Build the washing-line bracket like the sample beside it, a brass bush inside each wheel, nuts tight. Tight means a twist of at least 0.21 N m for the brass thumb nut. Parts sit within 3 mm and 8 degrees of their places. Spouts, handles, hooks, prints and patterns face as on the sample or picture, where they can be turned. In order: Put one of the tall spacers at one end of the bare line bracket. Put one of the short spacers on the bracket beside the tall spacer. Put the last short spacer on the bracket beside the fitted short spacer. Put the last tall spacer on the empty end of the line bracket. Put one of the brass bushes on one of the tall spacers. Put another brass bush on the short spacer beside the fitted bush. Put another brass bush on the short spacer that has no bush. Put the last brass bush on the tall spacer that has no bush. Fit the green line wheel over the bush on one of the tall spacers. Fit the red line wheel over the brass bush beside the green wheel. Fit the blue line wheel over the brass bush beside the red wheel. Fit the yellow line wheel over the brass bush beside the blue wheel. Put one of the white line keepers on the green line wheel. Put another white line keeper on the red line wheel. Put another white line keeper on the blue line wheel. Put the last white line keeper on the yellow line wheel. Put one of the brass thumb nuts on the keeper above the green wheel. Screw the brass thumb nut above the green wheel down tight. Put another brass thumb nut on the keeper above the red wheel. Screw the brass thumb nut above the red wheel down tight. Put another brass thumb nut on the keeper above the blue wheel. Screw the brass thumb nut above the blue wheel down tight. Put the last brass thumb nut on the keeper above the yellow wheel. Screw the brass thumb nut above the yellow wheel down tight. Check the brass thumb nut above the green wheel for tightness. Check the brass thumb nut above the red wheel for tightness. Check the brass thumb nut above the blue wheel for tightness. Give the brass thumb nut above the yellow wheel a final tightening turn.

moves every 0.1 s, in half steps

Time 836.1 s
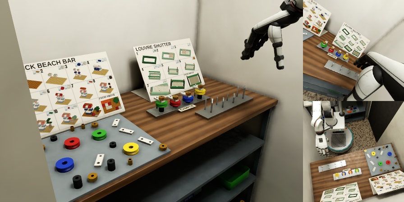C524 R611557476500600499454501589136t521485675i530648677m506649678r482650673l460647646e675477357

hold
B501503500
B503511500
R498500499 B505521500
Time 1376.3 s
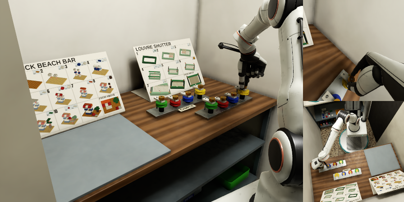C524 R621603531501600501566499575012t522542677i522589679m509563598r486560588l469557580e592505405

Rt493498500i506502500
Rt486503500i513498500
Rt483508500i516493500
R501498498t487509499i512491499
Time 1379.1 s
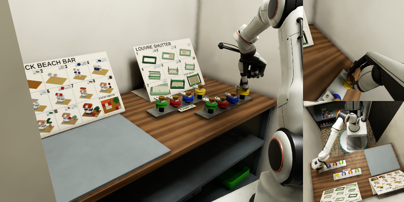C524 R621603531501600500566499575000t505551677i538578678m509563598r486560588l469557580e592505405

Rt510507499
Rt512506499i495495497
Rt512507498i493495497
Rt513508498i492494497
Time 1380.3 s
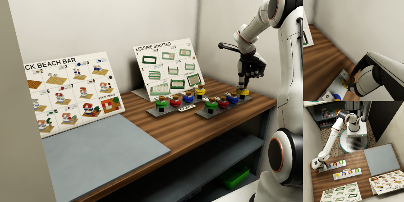C524 R621603531501600500566499575015t521540678i523591679m509563598r486560588l469557580e592505405

Rt486504500i514497500
Rt483508500i515492500
Rt488510499i510491499
Rt497510499i502491499
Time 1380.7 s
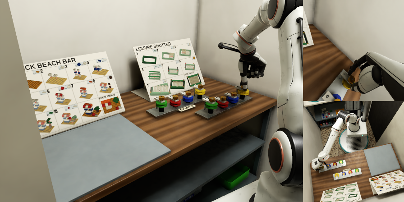C524 R621603531501600500566499575006t503546678i540584679m509563598r486560588l469557580e592505405

Rt506511499i496490498
Rt509511499i494489497
R501498498t510506500i496493498
Rt510506499i496494498
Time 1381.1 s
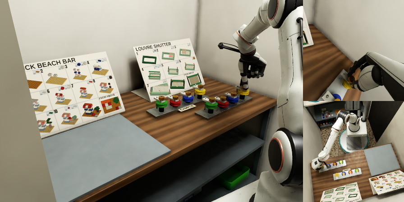C524 R621603531501600500566499575000t505551677i537578678m509563598r486560588l469557580e592505405

Rt511505499i495495498
Rt512506498i494495497
Rt513506498i493495497
Rt513507498i493494497
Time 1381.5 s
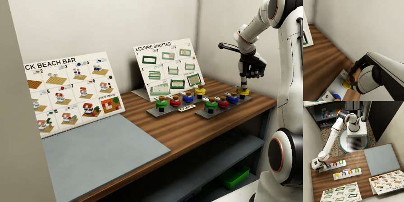C524 R621603531501600500566499575005t510547677i532583678m509563598r486560588l469557580e592505405

Rt513509497i493493497
Rt512510497i494491497
Rt511511497
Rt504499500i497502500
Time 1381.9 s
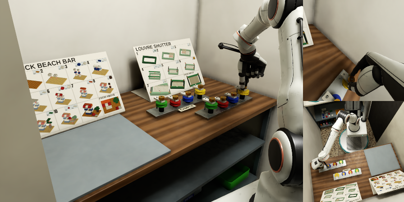C524 R621603531501600500566499575010t520544677i523586679m509563598r486560588l469557580e592505405

Rt502496500i499505500
Rt500496500i500505500
R499498497t495498500i505503500
Rt488502500i512499500
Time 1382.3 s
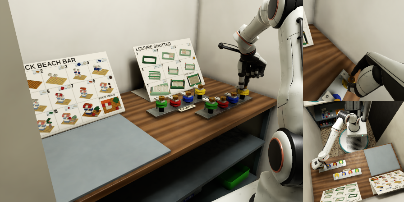C524 R621603531501600500566499575016t520540677i524591679m509563598r486560588l469557580e592505405

Rt483506500i516494500
Rt485509500i514491500
Rt494509499i506491499
Rt503511499i498490498
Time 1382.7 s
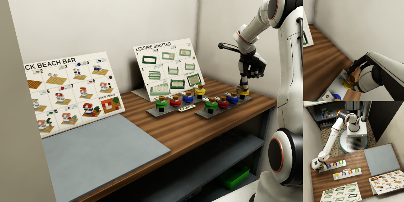C524 R621603531501600500566499575003t502548677i541583679m509563598r486560588l469557580e592505405

Rt509511499i494489497
Rt510507500i494492498
Rt510506499
Rt510506499i495494498
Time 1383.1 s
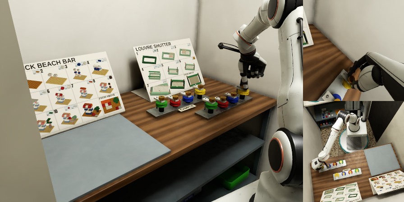C524 R621603531501600500566499575000t505550677i537579678m509563598r486560588l469557580e592505405

Rt511506499i494494497
Rt512507498i493494497
Rt514507498i493494497
Rt514509497i493493496
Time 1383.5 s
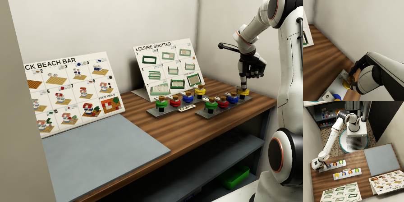C524 R621603531501600501566499575007t512545677i531584679m509563598r486560588l469557580e592505405

Rt513510497i494491497
Ri495490497
Rt503500500i496501500
Rt501498500i498503500
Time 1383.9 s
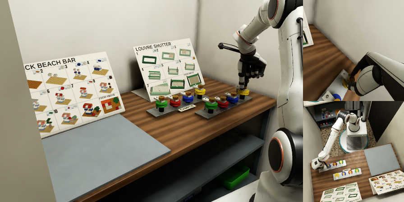C524 R621603531501600500566499575010t522543678i522587679m509563598r486560588l469557580e592505405

Rt500496500i500505500
Rt497497499i503503499
Rt490500500i509501500
Rt484505500i514496500
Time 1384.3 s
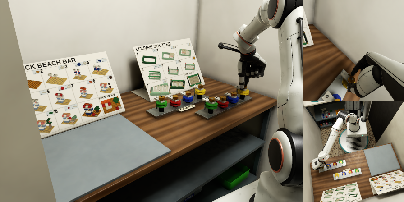C524 R621603531501600500566499575016t518540677i526591678m509563598r486560588l469557580e592505405

Rt484509500i515492500
Rt491509499i509491499
Rt500510499i501491499
Rt507511499i495489498
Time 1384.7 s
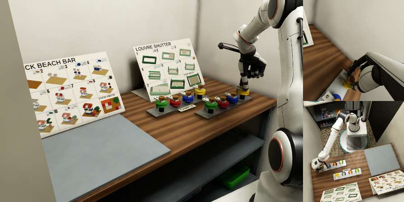C524 R621603531501600500566499575001t503549677i540581678m509563598r486560588l469557580e592505405

Rt509511499i494489497
Rt510507500i496494498
Rt511506500i496495498
Rt512506499i495495498
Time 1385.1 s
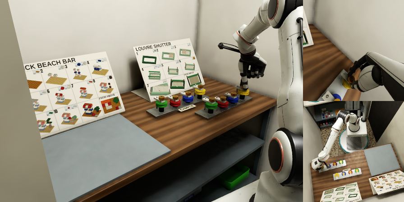C524 R621603531501600500566499575000t506550678i537579678m509563598r486560588l469557580e592505405

Rt512506498i494495497
Rt512507498i493494497
Rt513508497i493494497
Rt512509497i493492497
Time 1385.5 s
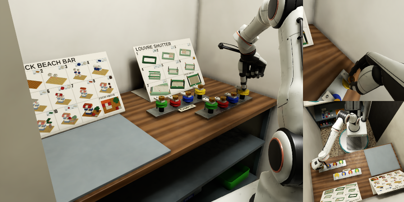C524 R621603531501600500566499575007t513546677i530584679m509563598r486560588l469557580e592505405

R499498497t511510497i494491497
Rt510511497
Rt504498500i498503500
Rt502495500i499505500
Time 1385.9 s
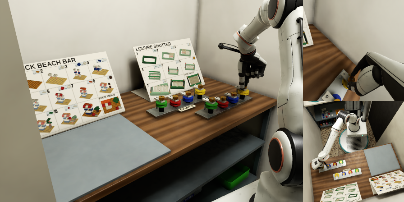C524 R621603531501600501566499575010t521544677i522587679m509563598r486560588l469557580e592505405

Rt500495500i501505500
Rt493498500i506502500
Rt487503500i513498500
Rt483508500i516493500
